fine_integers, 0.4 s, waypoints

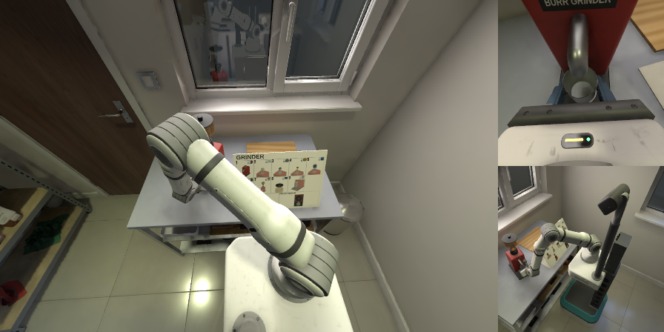R 509 353 869, 75 -16 -64, -21 -98 -1, 53. Base. Camera -1 146 1600, 62 -3 -78, -5 -100 0
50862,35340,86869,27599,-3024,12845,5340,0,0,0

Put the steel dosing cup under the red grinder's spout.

51291,35022,86281,27598,-3024,12849,4653,-1,0,0
